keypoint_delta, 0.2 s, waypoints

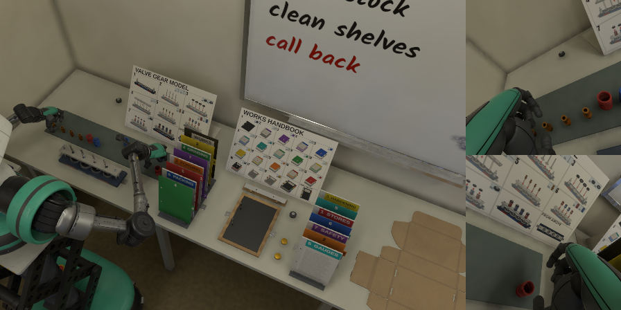R -284 1477 1058, 0 100 1, 65 -1 76, 31, tips 16 15 108, 16 79 108, 7 43 74, -10 40 66, -21 39 59. L -737 1479 1246, 11 99 1, -25 3 -97, 17, tips 17 -23 106, 17 -68 107, 6 -43 74, -10 -40 65, -21 -39 59. Base. Camera 1576, 2 80 60, 100 -3 0

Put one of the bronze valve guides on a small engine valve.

R500500500t500500500i500500500m500500500r500500500l500500500 L466529530505499498504498507t500501501i500498501m500500501r500500501l500500501 B500500500
